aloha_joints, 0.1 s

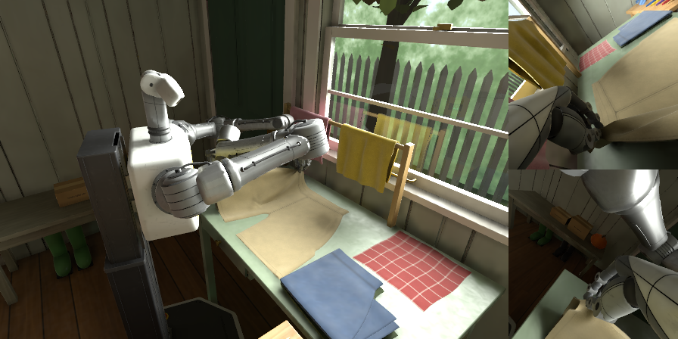R joints 103 15 -87 132 56 -42 52, 251 231 981, 0 3 -100, -23 97 3, 0, tips 19 52 131, 26 61 136, 5 58 134, -11 54 131. L joints 48 61 -39 100 92 -65 -25, 667 277 911, 1 -2 -100, -43 90 -2, 0, tips 19 -51 131, 28 -62 136, 7 -61 135, -11 -54 132. Torso joints 677. Base. Camera 58 -909 1598, 27 84 -46, 95 -31 -2
[0.844, 1.068, -0.685, 1.741, 1.606, -1.139, -0.440, 0.00, 0.019, -0.051, 0.131, 0.028, -0.062, 0.136, 0.007, -0.061, 0.135, -0.011, -0.054, 0.132, 1.790, 0.264, -1.523, 2.310, 0.986, -0.734, 0.902, 0.00, 0.019, 0.052, 0.131, 0.026, 0.061, 0.136, 0.005, 0.058, 0.134, -0.011, 0.054, 0.131, 0.677, 0.000, 0.000, 0.000]

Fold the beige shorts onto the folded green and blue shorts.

[0.892, 1.044, -0.699, 1.745, 1.589, -1.167, -0.387, 0.00, 0.022, -0.081, 0.113, 0.021, -0.038, 0.125, 0.006, -0.048, 0.129, -0.011, -0.055, 0.131, 1.816, 0.379, -1.494, 2.395, 1.050, -0.710, 0.874, 0.00, 0.022, 0.081, 0.113, 0.020, 0.036, 0.124, 0.005, 0.048, 0.129, -0.011, 0.054, 0.131, 0.677, 0.000, 0.000, 0.000]
